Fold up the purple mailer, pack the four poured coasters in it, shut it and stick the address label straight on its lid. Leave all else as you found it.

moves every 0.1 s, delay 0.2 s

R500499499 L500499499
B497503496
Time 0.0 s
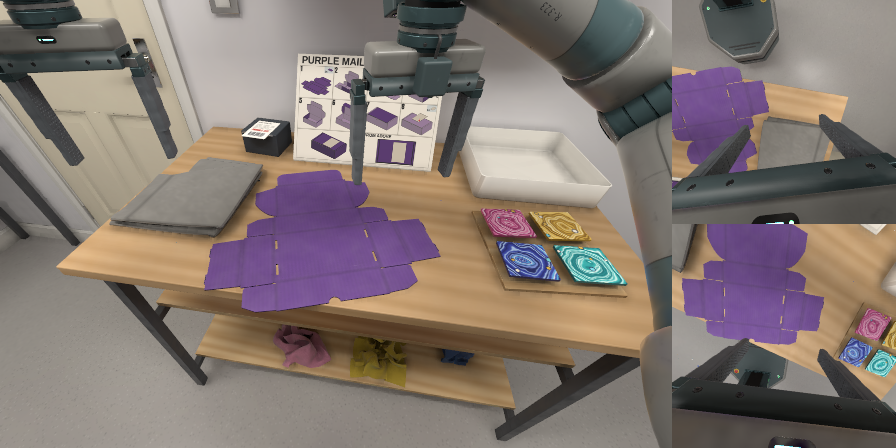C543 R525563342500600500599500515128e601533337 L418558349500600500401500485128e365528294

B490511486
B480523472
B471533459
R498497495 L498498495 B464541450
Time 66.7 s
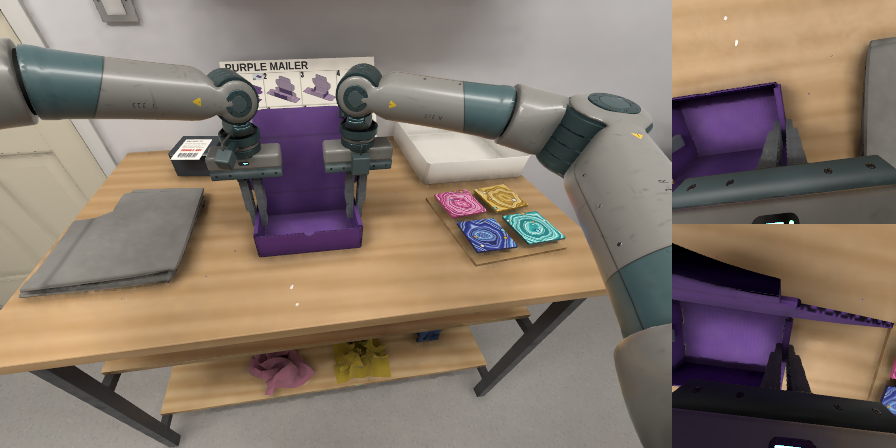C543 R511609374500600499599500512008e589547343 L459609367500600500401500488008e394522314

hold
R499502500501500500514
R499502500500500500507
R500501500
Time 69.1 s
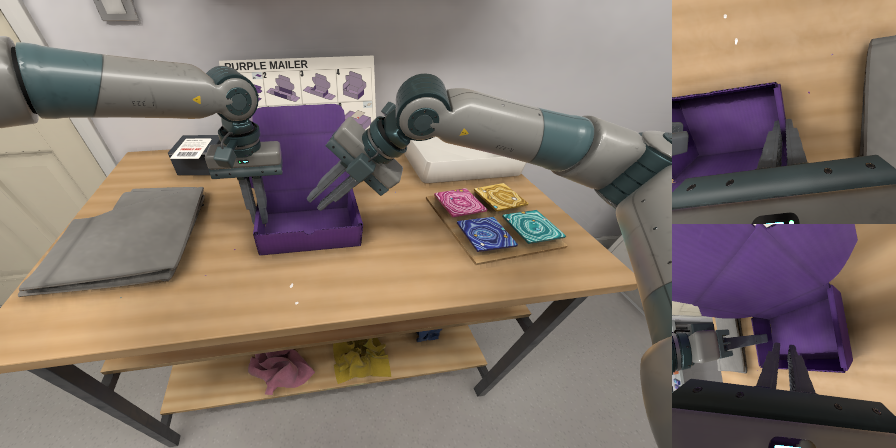C543 R487591363436574522570568476015e612558333 L458608368500600500401500488008e394522314

R437500485502512522500
R436502487502510520500
R440506492502508516500
R454510496501506511500
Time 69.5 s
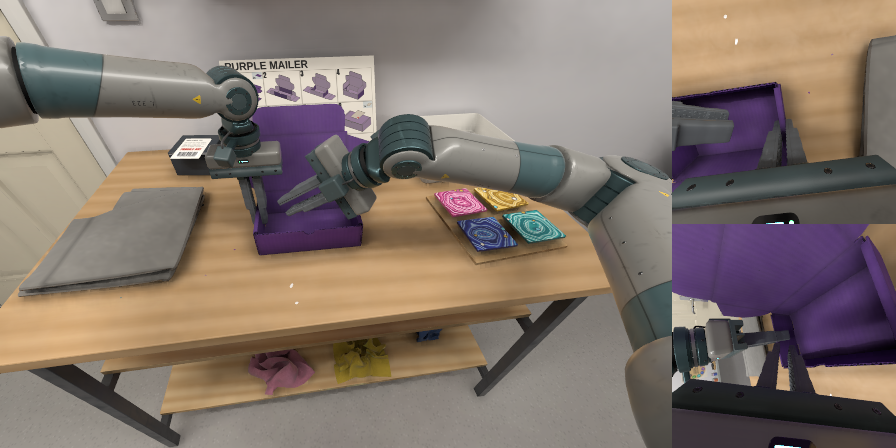C543 R470592359425558532550581470015e603570337 L458608368500600500401500488008e394522314

R472516498
R487517499
hold
hold
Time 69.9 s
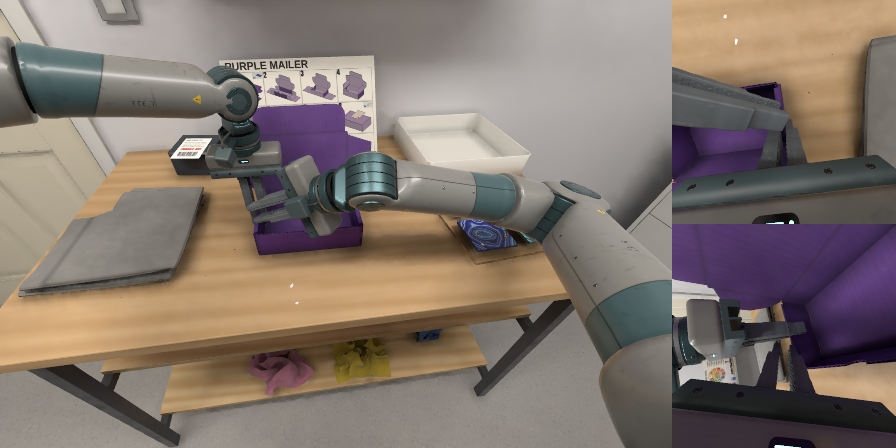C543 R459595359421550536540586468015e594581339 L458608368500600501401500488008e394522314

R498508500
hold
hold
L500503499499499500506
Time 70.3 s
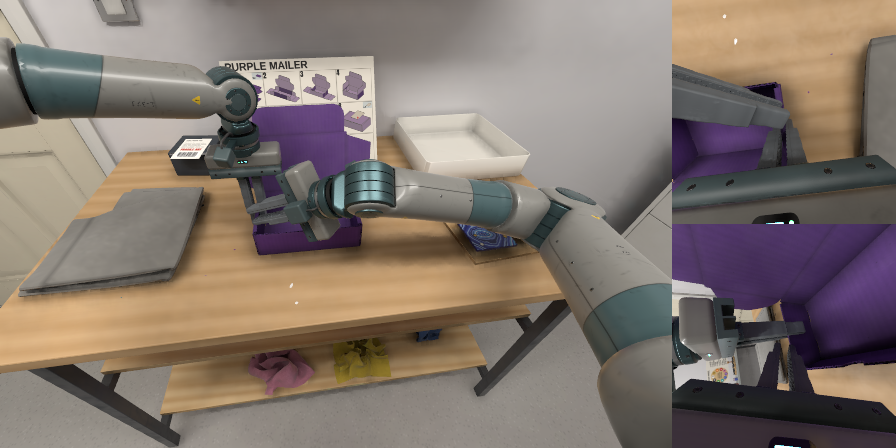C543 R459596359421549536539586469014e594582339 L458608368500600501401500488008e394522314

hold
R498510500
R498516500
R498521500
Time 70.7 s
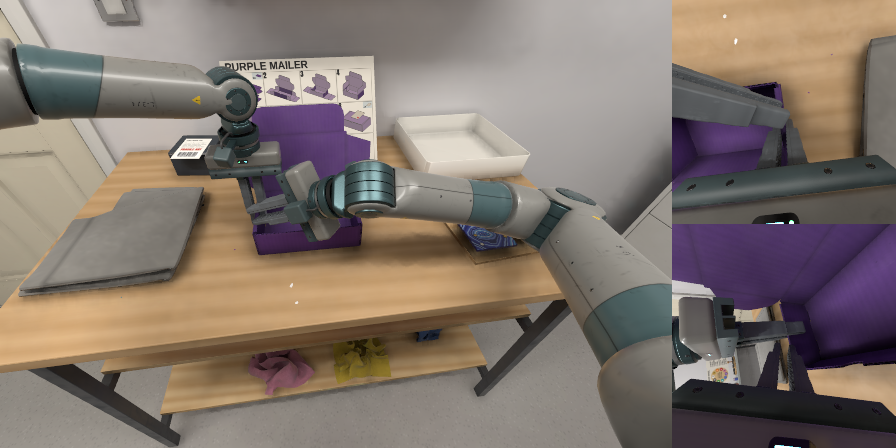C543 R459596359421549536539586469014e594582338 L458608368500600500401500488009e394522314

R498526500
R498528500
R498527500e498509497
Re497506498
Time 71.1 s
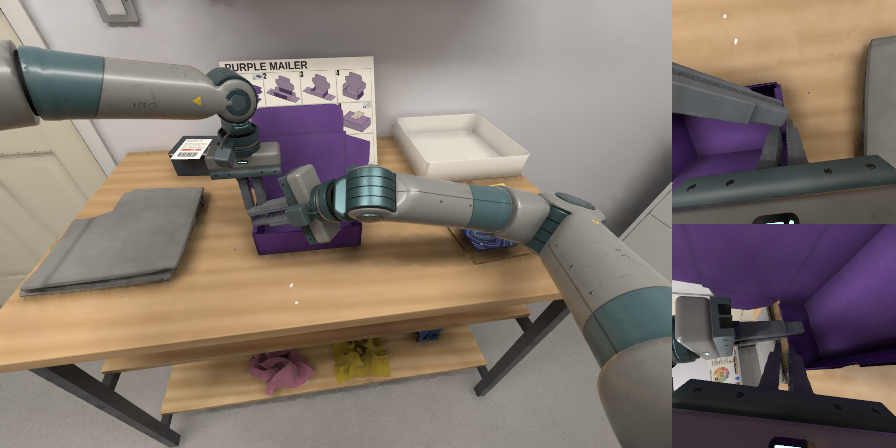C543 R459597359420547537537588470010e595585338 L458608368500600500401500488009e394523315

hold
hold
hold
hold
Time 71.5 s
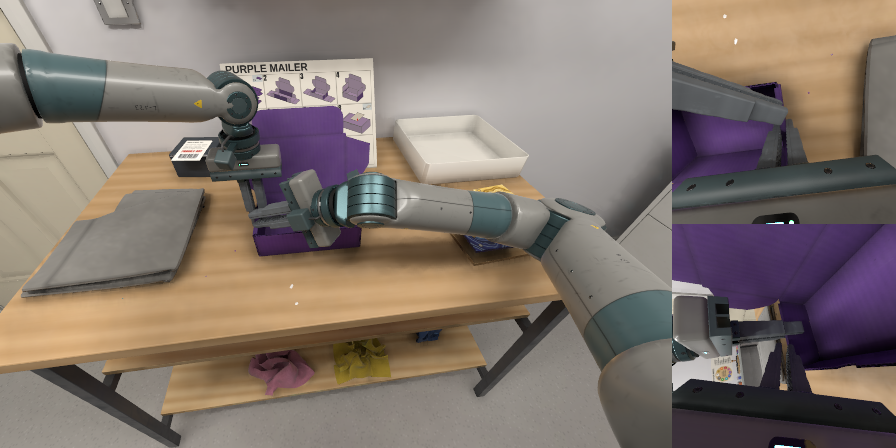C543 R459598359419545537536588470009e595587337 L458609369500600500401500488009e394524315

hold
hold
hold
hold
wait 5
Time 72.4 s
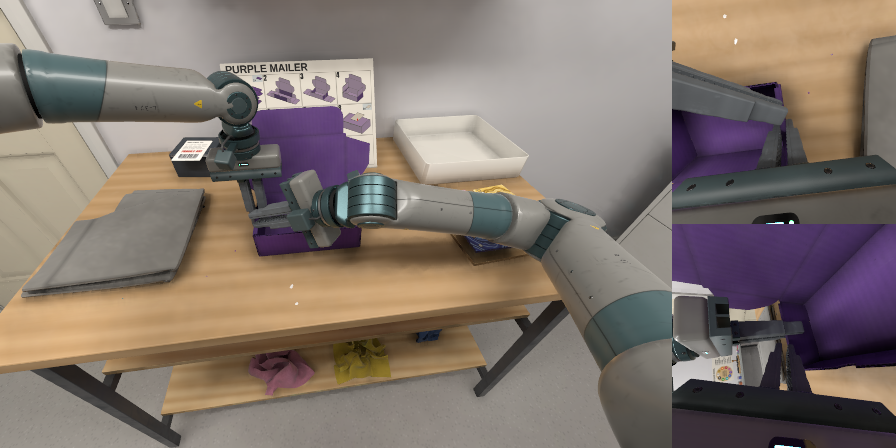C543 R459598359419545537536589470009e595587337 L458609369500600500401500488009e394524315

hold
hold
hold
hold
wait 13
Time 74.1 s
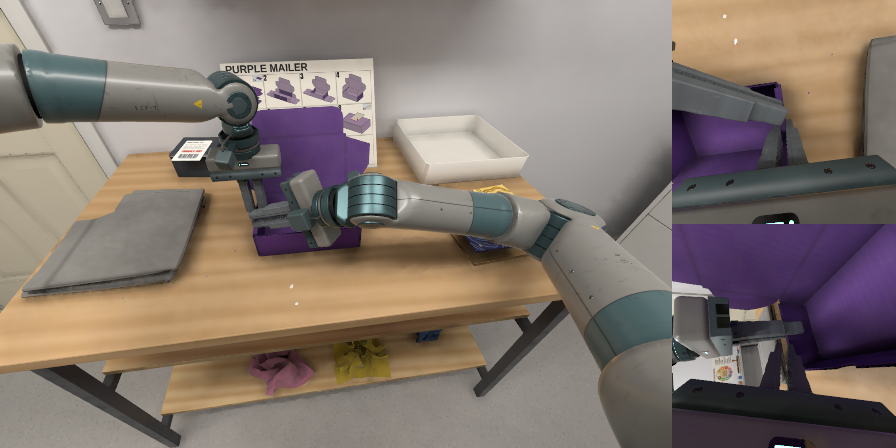C543 R459598359419545537536589470009e595587337 L458609369500600500401500488009e394524315

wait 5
R497526501 L500501499500500500490
hold
hold
hold
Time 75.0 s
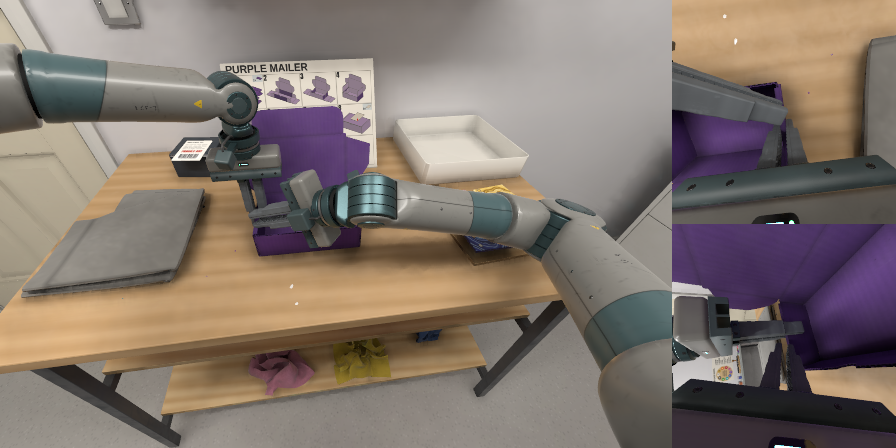C543 R459598359419545537536589470009e595587337 L458609369500600500401500488009e394524315

hold
hold
hold
hold
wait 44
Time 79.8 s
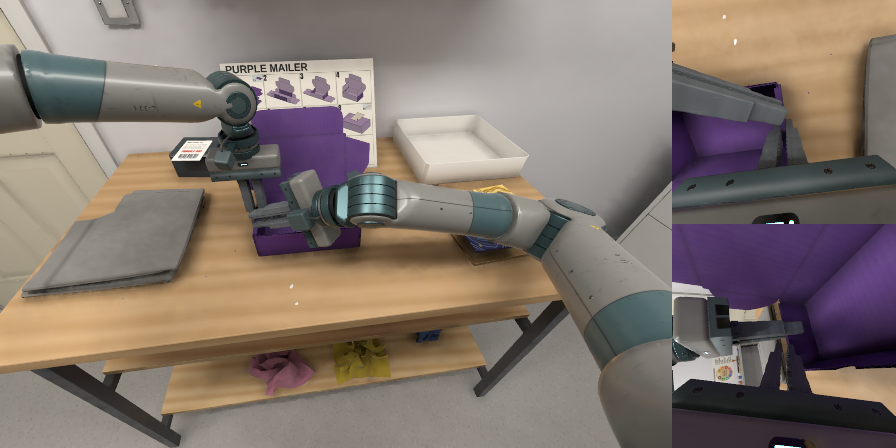C543 R459598359419545537536589470009e595587337 L458609369501600500401501488009e394524315

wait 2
R498513501 L501501499500499501516
R499499501
R505487499
R516478498 L499496499
R534476498499498493500 L500476494
R551478498500495490500e546454490 L500455488500499499500
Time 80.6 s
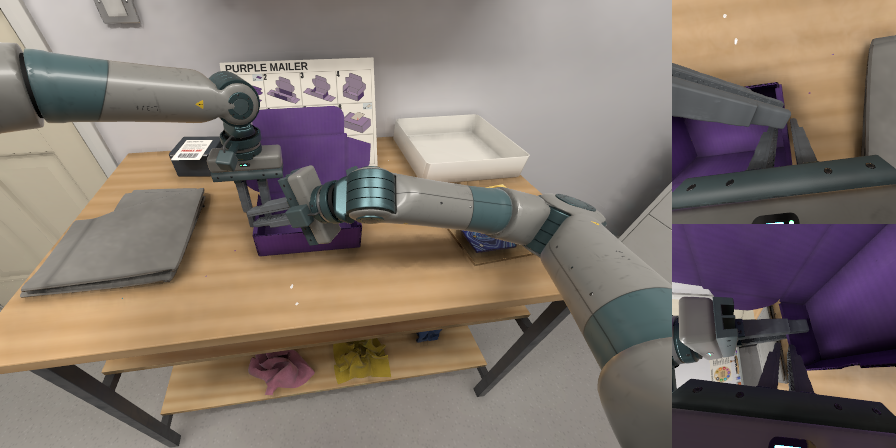C543 R459596359420549536538587468015e596582338 L459609368500600500401500488025e395523314

R562488502500491485500 L497449484498495496500
R566496506499489482500 L492457484495489493500
R566501510498487480500 L487473486492484490500
R566502512498487479500 L484484488490481487500
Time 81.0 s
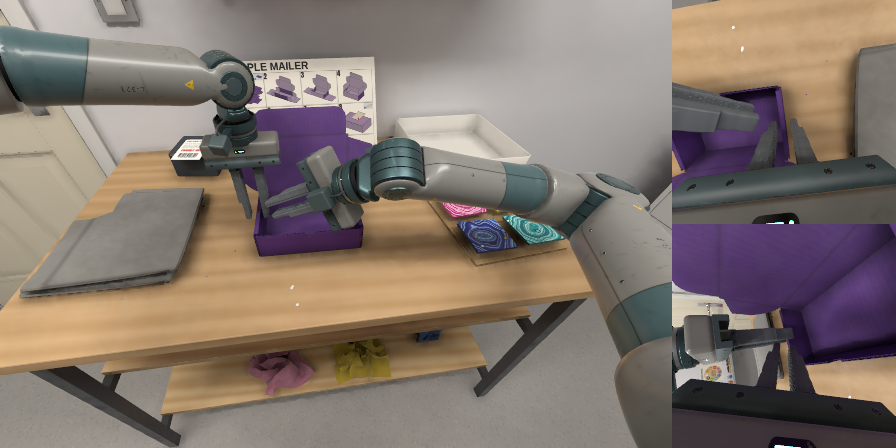C543 R474591359424557532549582470015e609569334 L458598365502600499401501485025e391517310

R566503511498487478500 L483490489489480486500
R566502510498487478500 L482492489489479486500e471514486
R567502510498486477500 L482492490489479486500e472513485
R567502511498486477500 L483492490489479486500
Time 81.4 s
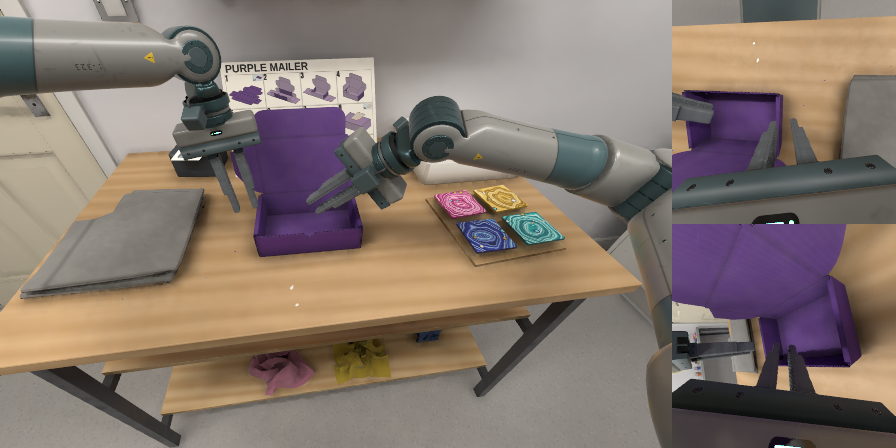C543 R494592363435573522569568477015e620558328 L454593361515598491407511466025e382520306

R568502511498486477500 L483493491489479486500
R569503512498487477500 L483493491489479486500
R571503510498487478500e508484493 L482493491489479486500
R573503508498487478500e509485492 L482492491490479486500
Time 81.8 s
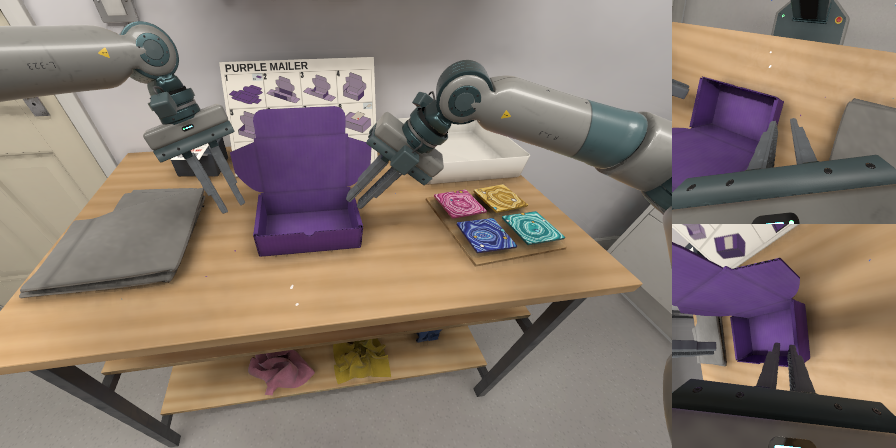C543 R515592366451587512586550487015e624552325 L448590358532594485419519444025e373523300

R575504503498488479500e512486489 L482491491490479486500
R576505498499489480500 L483491492490480487500
R577506492499490482500 L488494494492485490500
R576507487499491483500
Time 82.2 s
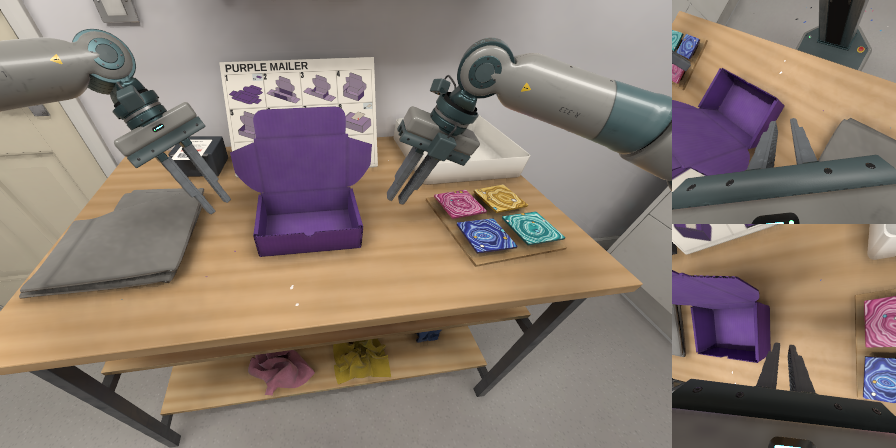C543 R537593368470595504595530499015e629548321 L443588356549586484437522425025e364528293

R576508484499492485500
R576509482499492485500
R575508481499492486500e528501469
R571507482499493487500e525499470
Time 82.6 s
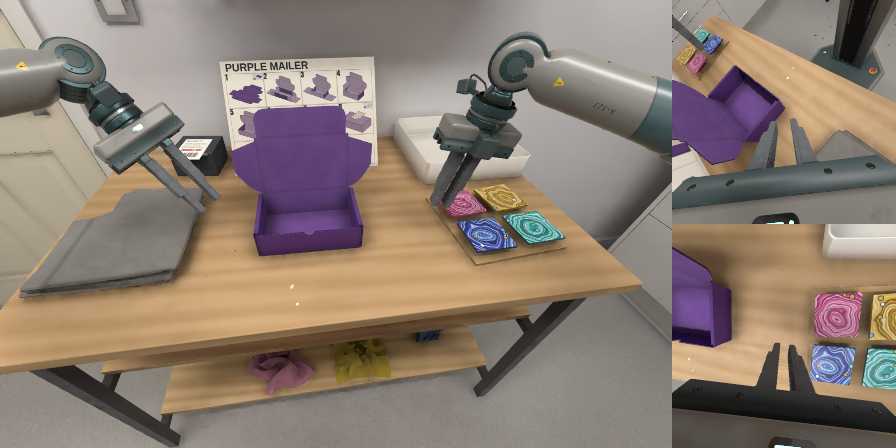C543 R560595365486599501599514508015e637548313 L441587355556581485447522418025e361530291

R552505486499495490500e518500478 L499499499
R531503491
hold
hold
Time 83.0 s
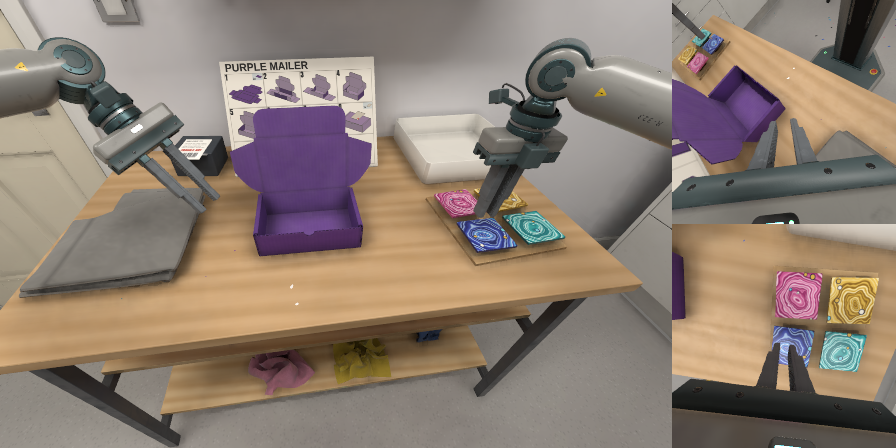C543 R580598360498600500599502515015e644548305 L441586355556581485447522418025e361530291

hold
hold
hold
hold
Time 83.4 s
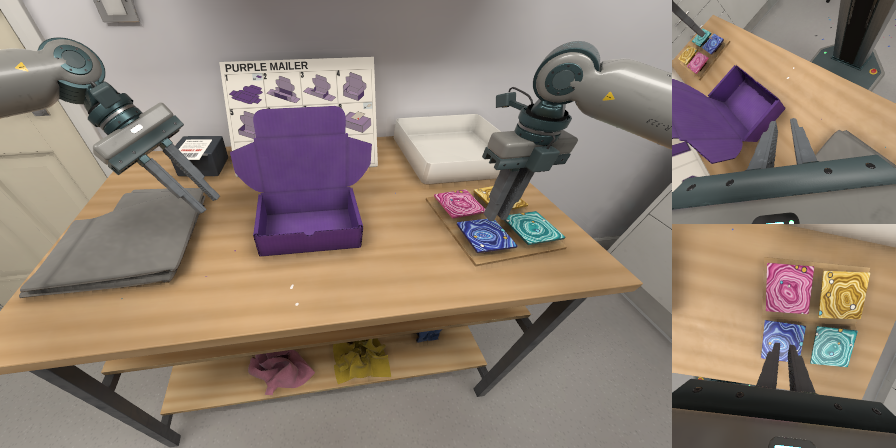C543 R582598360500600499599500516015e644548304 L440587355556581485447522418025e361530291

R499499499500500500540
R499499499500500500540
R499499499500500500540
R500499499500500500540
R500499499500500500540
